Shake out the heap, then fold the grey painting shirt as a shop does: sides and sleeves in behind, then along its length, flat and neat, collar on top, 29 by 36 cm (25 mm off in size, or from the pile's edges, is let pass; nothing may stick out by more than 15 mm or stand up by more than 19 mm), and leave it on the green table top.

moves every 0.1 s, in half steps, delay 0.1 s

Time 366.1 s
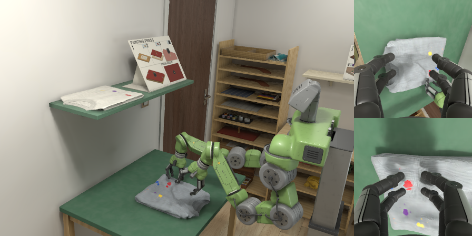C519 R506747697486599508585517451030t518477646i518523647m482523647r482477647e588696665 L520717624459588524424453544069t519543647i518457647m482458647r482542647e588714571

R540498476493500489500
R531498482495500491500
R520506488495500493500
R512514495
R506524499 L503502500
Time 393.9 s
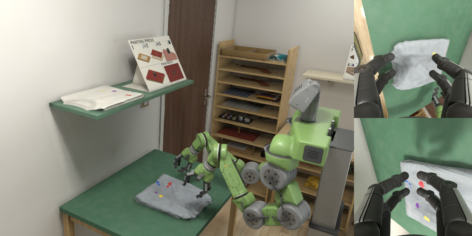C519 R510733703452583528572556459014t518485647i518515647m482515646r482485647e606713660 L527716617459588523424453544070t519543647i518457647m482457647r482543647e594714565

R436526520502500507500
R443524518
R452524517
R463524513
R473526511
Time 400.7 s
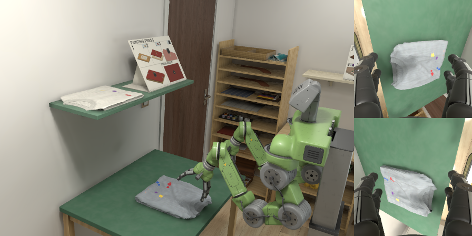C519 R569713689459588523576547456126t518426647i518574647m482574647r482426647e642713648 L526713615459588524424453544126t519574646i518426646m482426646r482574647e593712565

R492516488
R484528476
R477540468
R471550460
R466556456
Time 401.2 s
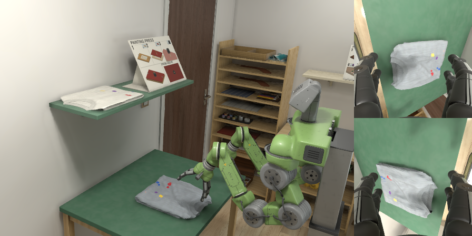C519 R563722683459588524576547456126t518426647i518574647m482574647r482426647e641719646 L526713615459588524424453544126t519574646i518426646m482426646r482574647e593712565

R464562452
R464564452
R468560457
R474556463
R479548472
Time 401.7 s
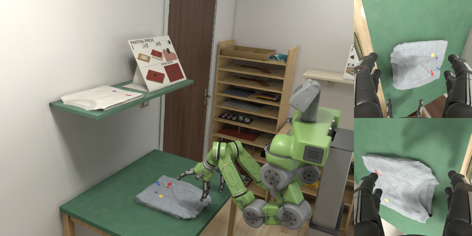C519 R555737672459588524576547456126t518426647i518574647m482574647r482426647e641726644 L526713615459588524424453544126t519574646i518426646m482426646r482574647e593712565

R485540480
R493532489
R498526496
R500522497
R500522497
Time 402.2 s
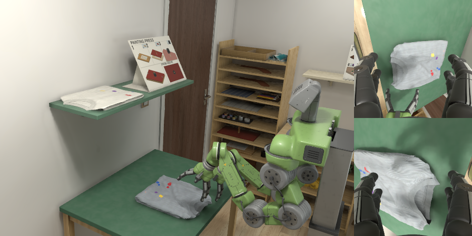C519 R552747668459588523576547456126t518426647i518574647m482574647r482426647e643730642 L526713615459588524424453544126t519574646i518426646m482426646r482574647e593712565

R501520498
R500516500
R500510500
R500506500
R497502500
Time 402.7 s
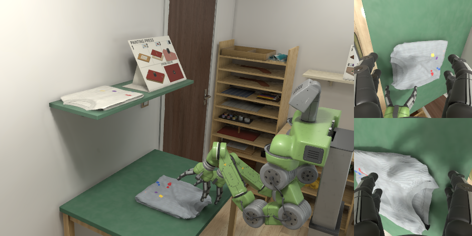C519 R551751668459588523576547456126t518426647i518574647m482574647r482426647e644731642 L526713615459588524424453544126t519574646i518426646m482426646r482574647e593712565

R496500502
R492500504
R489500507
R488500508i500498500
R487498510
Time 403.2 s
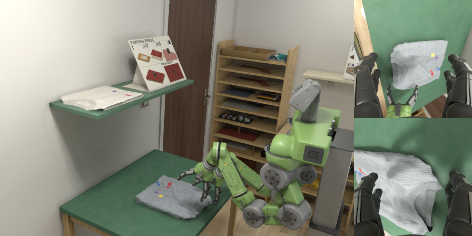C519 R549751669459588523577547456126t518426647i518576646m482574647r482426647e642731643 L526713615459588524424453544126t519574646i518426646m482426646r482574647e593712565

R488498508
R489498507
R492500504
R495500503
hold
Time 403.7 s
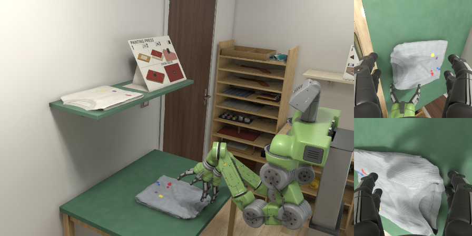C519 R546751671459588523577547456126t518426647i518573646m482576646r482426647e639731644 L526713615459588524424453544126t519574646i518426646m482426646r482574647e593712565

hold
Rm500498501
Rm500497501
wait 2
Rm500497501
R501498498
R505496497
R509494495m500499500
R512492492m500501500
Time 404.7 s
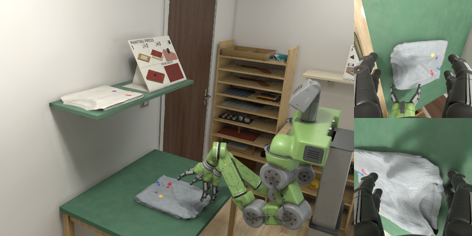C519 R546751671459588523576547456126t518426647i518573646m482572647r482426647e640731643 L526713615459588524424453544126t519574646i518426646m482426646r482574647e593712565

R515490492
R515488492
R514484496
R516478500
R519468508
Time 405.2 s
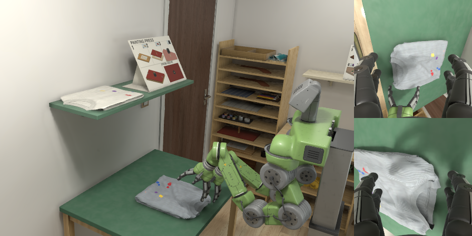C519 R550748670459588523576547456126t518426647i518573646m482574647r482426647e642730643 L526713615459588524424453544126t519574646i518426646m482426646r482574647e593712565

R521456515
R526446522
R528440526
R527434530
R528432531
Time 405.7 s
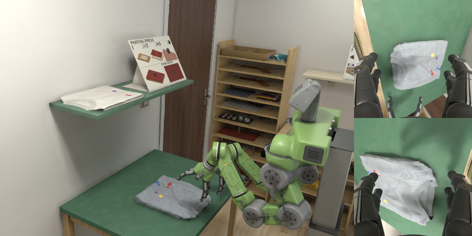C519 R555737674459588523576547456126t518426647i518573646m482574647r482426647e641727644 L526713615459588524424453544126t519574646i518426646m482426646r482574647e593712565

R528434531
R526436532
R523440529
R521448525
R516460518
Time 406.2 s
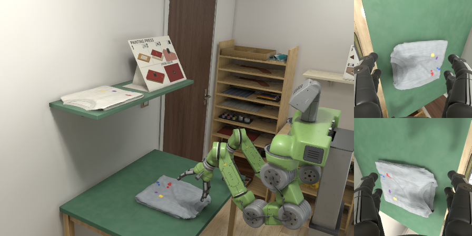C519 R562718683459588523576547456126t518426647i518573646m482574647r482426647e639716647 L526713615459588524424453544126t519574646i518426646m482426646r482574647e593712565

R513472513
R506484508
hold
R503498500
hold
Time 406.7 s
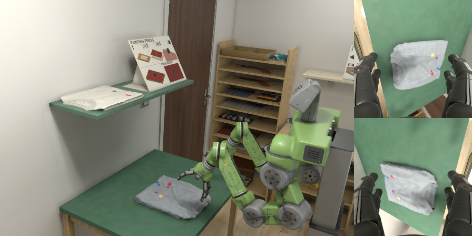C519 R564713686459588523576547456126t518426647i518573646m482574647r482426647e638713648 L526713615459588524424453544126t519574646i518426646m482426646r482574647e593712565

hold
hold
hold
hold
hold
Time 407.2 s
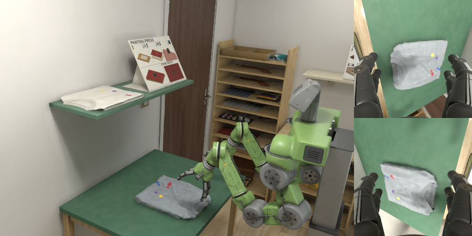C519 R564713686459588523576547456126t518426647i518573646m482574647r482426647e638713648 L526713615459588524424453544126t519574646i518426646m482426646r482574647e593712565

hold
hold
hold
hold
hold
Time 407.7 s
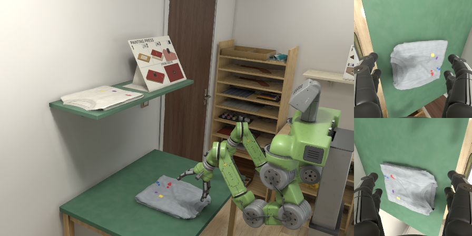C519 R564713686459588523576547456126t518426647i518573646m482574647r482426647e638713648 L526713615459588524424453544126t519574646i518426646m482426646r482574647e593712565

done
